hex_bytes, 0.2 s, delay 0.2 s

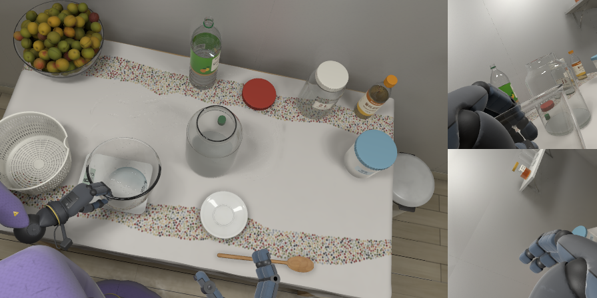R 78 626 58, -32 -8 94, 89 31 33, 83, tips 17 -11 104, 26 92 107, 7 92 107. L -208 1140 288, 55 80 23, -45 52 -73, 2, tips 20 -34 104, 26 -51 107, 7 -51 107. Camera 2046, 10 93 36, 99 -10 0

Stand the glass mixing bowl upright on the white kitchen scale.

8008008008008008000008008008008008008008008008007E48267FD8537EE82BFFF800800800800800800800800800
